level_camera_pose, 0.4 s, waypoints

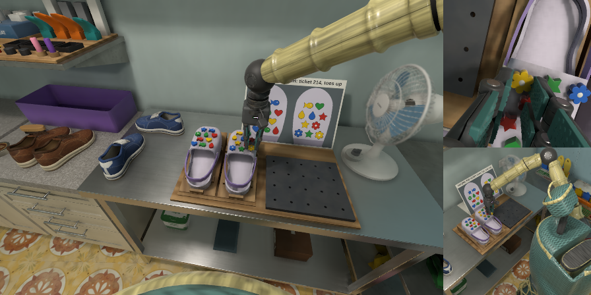R 106 445 523, 1 100 0, -99 0 17, 21. Base. Camera 614, 0 67 74, 100 0 0
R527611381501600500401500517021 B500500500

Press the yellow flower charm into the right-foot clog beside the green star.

R526612381500600500401500517015
